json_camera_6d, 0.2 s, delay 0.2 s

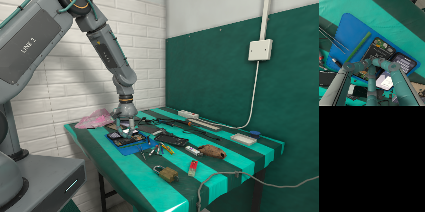R -142 129 747, 1 97 23, -61 -17 77, 4, tips 0 -10 147, 9 5 147, -9 5 147. Camera 1077, -1 -97 -22
{"arm": {"position": [-0.142, 0.129, 0.747], "rotation": [-0.794, 0.145, -0.591, -0.608, -0.173, 0.775], "gripper": 0.004, "thumb": [0.000, -0.010, 0.147], "index": [0.009, 0.005, 0.147], "middle": [-0.009, 0.005, 0.147]}}

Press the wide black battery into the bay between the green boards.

{"arm": {"position": [-0.142, 0.142, 0.750], "rotation": [-0.794, 0.145, -0.591, -0.608, -0.173, 0.775], "gripper": 0.004, "thumb": [0.000, -0.010, 0.147], "index": [0.010, 0.005, 0.147], "middle": [-0.009, 0.005, 0.147]}}
